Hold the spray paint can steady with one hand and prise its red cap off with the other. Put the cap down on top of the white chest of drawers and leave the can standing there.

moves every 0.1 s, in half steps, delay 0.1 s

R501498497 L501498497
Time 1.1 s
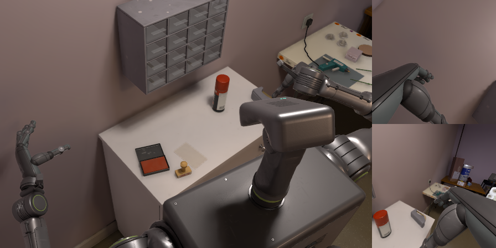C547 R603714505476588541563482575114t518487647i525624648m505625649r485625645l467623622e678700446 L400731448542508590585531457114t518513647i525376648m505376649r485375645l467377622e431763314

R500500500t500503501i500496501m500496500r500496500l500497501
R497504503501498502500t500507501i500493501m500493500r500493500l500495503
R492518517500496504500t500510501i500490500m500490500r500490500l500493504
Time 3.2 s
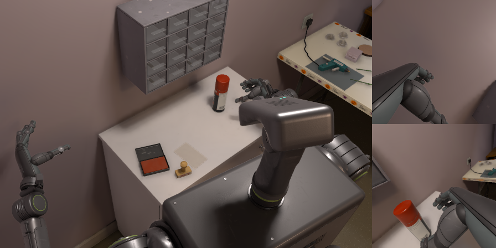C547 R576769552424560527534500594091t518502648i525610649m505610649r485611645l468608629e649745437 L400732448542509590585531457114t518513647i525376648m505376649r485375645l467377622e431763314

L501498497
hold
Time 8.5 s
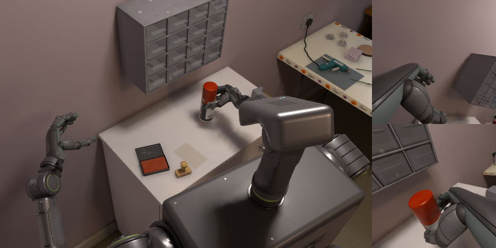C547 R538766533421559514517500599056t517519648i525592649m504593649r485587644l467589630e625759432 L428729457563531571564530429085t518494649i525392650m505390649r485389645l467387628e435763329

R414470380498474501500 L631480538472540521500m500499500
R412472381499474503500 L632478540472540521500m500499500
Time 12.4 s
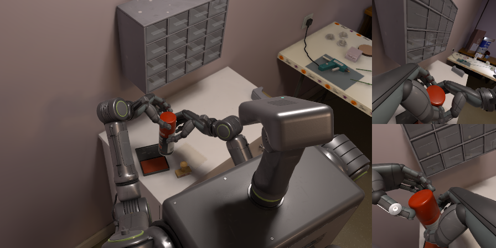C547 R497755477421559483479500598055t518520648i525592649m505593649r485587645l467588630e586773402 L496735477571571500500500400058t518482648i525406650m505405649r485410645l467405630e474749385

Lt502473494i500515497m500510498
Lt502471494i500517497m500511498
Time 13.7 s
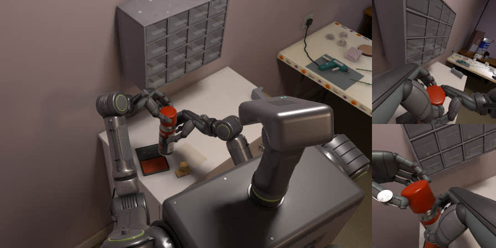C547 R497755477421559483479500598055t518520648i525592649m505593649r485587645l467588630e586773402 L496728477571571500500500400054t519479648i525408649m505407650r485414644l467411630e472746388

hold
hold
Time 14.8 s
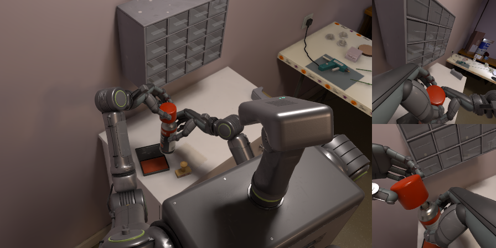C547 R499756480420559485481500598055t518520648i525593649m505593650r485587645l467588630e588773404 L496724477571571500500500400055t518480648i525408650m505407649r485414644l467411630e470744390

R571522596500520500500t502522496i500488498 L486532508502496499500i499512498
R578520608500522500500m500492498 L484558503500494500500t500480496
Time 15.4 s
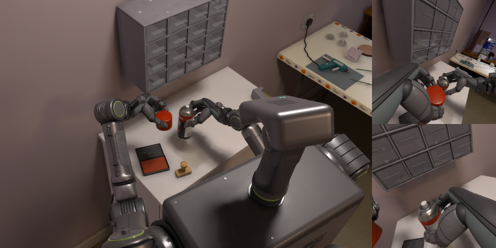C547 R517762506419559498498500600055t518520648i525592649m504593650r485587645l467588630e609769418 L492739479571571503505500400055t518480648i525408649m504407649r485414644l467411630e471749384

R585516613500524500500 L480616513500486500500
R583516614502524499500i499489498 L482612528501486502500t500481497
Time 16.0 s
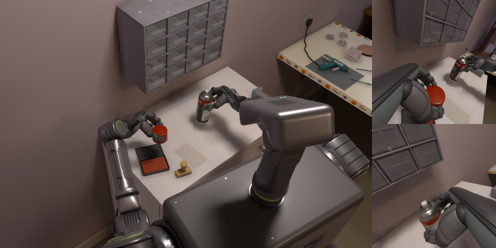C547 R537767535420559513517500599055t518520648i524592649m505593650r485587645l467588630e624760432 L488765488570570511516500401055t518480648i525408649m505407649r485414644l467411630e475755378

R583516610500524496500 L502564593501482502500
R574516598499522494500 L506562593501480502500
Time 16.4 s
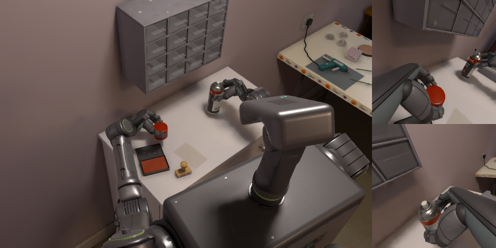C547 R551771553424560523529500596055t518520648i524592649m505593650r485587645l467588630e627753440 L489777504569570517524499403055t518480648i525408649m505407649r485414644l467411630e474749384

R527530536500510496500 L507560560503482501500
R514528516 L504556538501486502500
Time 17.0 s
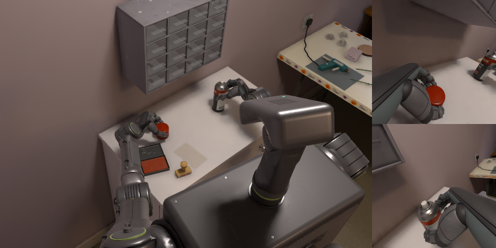C547 R556777560426562527534500594055t518520648i524592649m505593649r485587645l467588630e626751444 L490791515567571524534500406055t518480648i525408649m505407649r485414644l467411630e474741393

R500502496t501516498i500492499m500494499 Lt501485498i500508499m500506499
Rt500505500i500497500m500498500r500499500 Lt500495500i500503500m500502500r500501500
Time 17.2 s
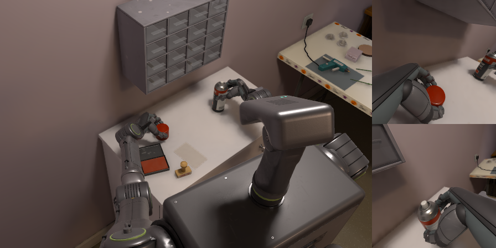C547 R556777560426562527534500594055t518519648i524592649m505593649r485587645l467588630e625752443 L490792515567571524534500406055t518480648i525408649m505407649r485414644l467411630e474740394

Rt499500500i500501500m500501500r500501500 Lt499500500i500499500m500499500r500499500
Rt499500500l500501500 Lt499501500l500499500
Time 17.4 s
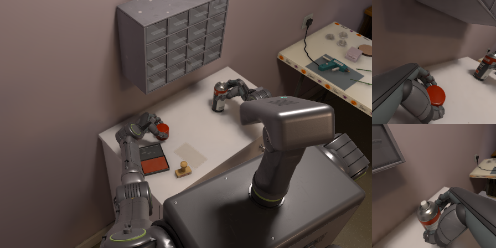C547 R556777560426562527534499594057t519518648i525593649m505593650r485587645l467588630e625752443 L490792515566571524534500406056t519481648i525408649m505407649r485414644l467411630e474740394

Rt499500500i500501500m500501500r500502500l500502500 Li500499500m500499500r500498500l500498500
Rt499500500i500501500m500501500r500502500 Lt499501500i500499500m500499500r500498500
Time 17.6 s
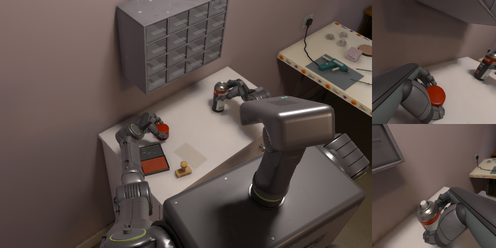C547 R556778560426562527534500594059t518517648i525594649m505594650r485587645l467589630e625752443 L490792515566571524534500406059t518482648i525407649m505406649r485413644l467411630e474740394

Rt499498500i500503500m500503500r500504500l500504500 Lt499503500i500497500m500497500r500496500l500496500
Rt500493499i500507500m500507500r500508500l500508500 Lt500507500i500494500m500493500r500491500l500492500
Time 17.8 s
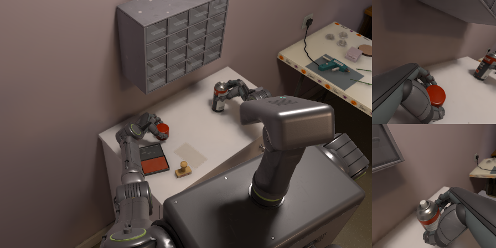C547 R556778560426562527534500594060t518517648i525594649m505594650r485589645l467590630e625752443 L490792515566571524534500406060t518483648i525406649m505405649r485412644l467410630e474740394

Rt500491499i500508500m500507499r500513500l500514500 Lt500508500i500493500m500493500r500487500l500487500
Rt500494500i500505500 Lt500505500m500496500
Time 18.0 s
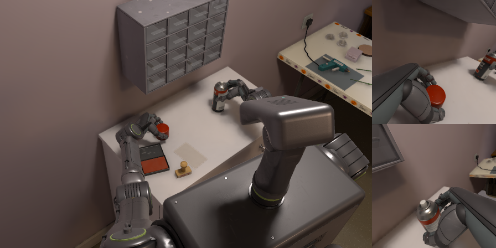C547 R556778560426562527534500594068t518513648i525599649m505599650r485594645l467596631e625752443 L490792515566571524534500406068t518487648i525402649m505401649r485406644l467404630e474740394

Rt500498500i500501500
Rt500501500
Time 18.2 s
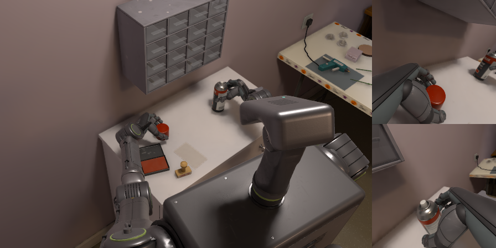C547 R556778560426562527534500594075t518509648i525602649m505602649r485602645l467604630e625752443 L490792515566571524534500406074t518490648i525399649m505398649r485399644l467396630e474740394

Rt500501500
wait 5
L499494494
hold
hold
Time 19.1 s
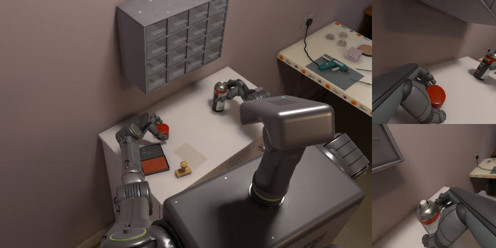C547 R556778560426562527534500594074t518510648i525601649m505602649r485602645l467605630e625752443 L490792515566571524534500406074t518490648i525399649m505398649r485398644l467396630e474740394

L500496496
hold
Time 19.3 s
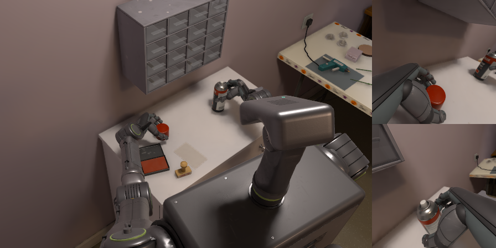C547 R556778560426562527534500594074t518510648i525601649m505602649r485602645l467605630e625752443 L490792515566571524534500406074t518490648i525399649m505398649r485398644l467396630e474741393

hold
R507494495t500497500i500503500m500503500r500503500l500503499 L500490496t500503500i500497500m500497500r500497500l501499500
R517488490t500493500i500507500m500507500r500507500l500506498 L498480495t500506500i500493500m500493500r500493500l501496499
R542474481t500492500i500508500m500508500r500508500l500507498 L490460491t500508500i500492500m500492500r500492500l500494498
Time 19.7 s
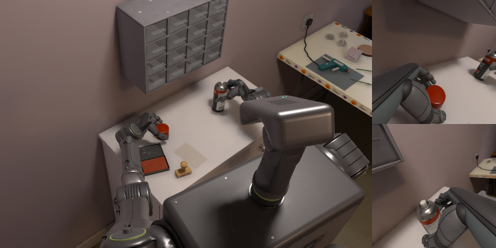C547 R556778560426562527534500594077t518508648i525603649m505603649r485604645l467606630e625752443 L490792515566571524534500406077t518492648i525397649m505397649r485397644l467395630e474741393

R568460472 L481440487l500494498
R595448462 L459424477
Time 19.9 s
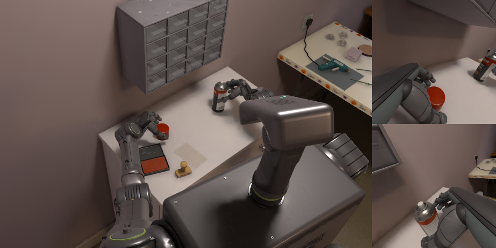C547 R559776559426562527534500594088t518503648i525609649m505609649r485609645l467611628e628751443 L489789515566571524534500406088t518497648i525391649m505391649r485391644l467391629e474741393

R610440456 L439420466l500498499
R610440456 L425426450
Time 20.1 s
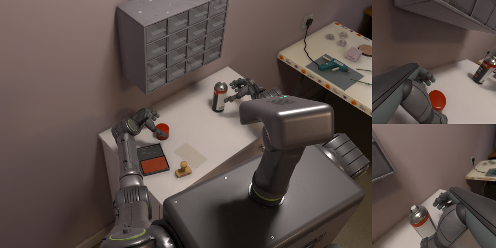C547 R568772556426562527534500594091t518502648i525610649m505610649r485611645l467610628e636749441 L486783513566571524535500406091t518499648i525390649m505390649r485390644l467388628e473743391

R600444458 L425436444
R574458469 L440454448
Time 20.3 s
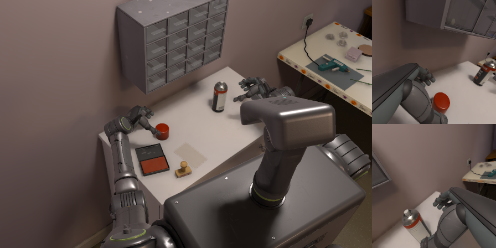C547 R577767552427562527534500594091t518502648i525610649m505610649r485611645l467610628e647746438 L480777510566571525535500406091t518499648i525390649m505390649r485390644l468391629e471745388

R548472479 L461470462
R526484489 L481484478
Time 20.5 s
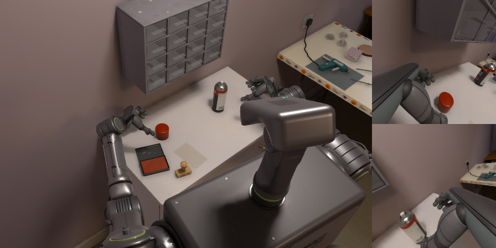C547 R583764550427562527534500594091t518502648i525610649m505610649r485611645l467610628e655741436 L475773505566571525535500406091t518499648i525390649m505390649r485390644l468392629e467748385

hold
hold
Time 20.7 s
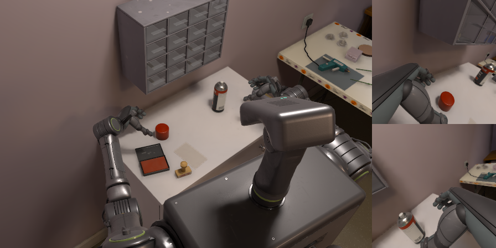C547 R585763549426562527534500594091t518502648i525610649m505610649r485611645l467610628e658739436 L473772504566571525535500406091t518499648i525390649m505390649r485390644l468392629e466748384

hold
hold
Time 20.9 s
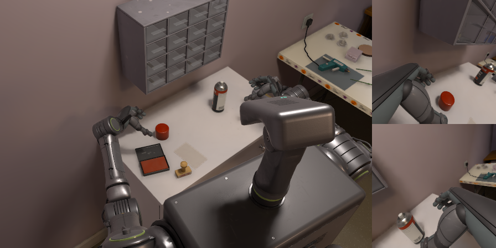C547 R585763549426562527534500594091t518502648i525610649m505610649r485611645l467610628e659739435 L473772504566571524534500406091t518499648i525390649m505390649r485390644l468392629e466749384

hold
hold
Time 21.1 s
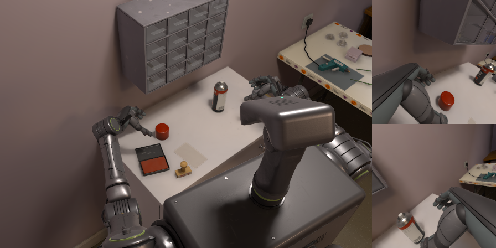C547 R585763549426562527534500594091t518502648i525610649m505610649r485611645l467610628e659739435 L473772504566571524534500406091t518499648i525390649m505390649r485390644l468392629e466749384

hold
L499498498
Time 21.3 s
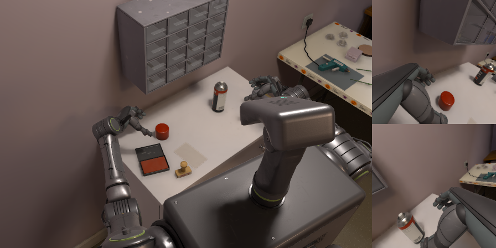C547 R585763549426562527534500594091t518502648i525610649m505610649r485611645l467610628e659739435 L473772504566571524534500406091t518499648i525390649m505390649r485390644l468392629e466749384

hold
hold
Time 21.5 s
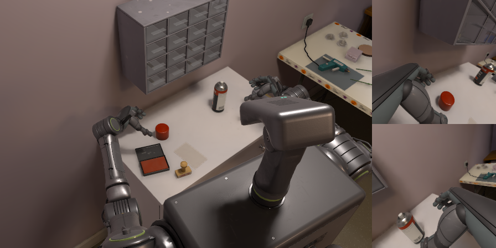C547 R585763549426562527534500594091t518502648i525610649m505610649r485611645l467610628e659739435 L473772504566571524534500406091t518499648i525390649m505390649r485390644l468392629e466749384

done
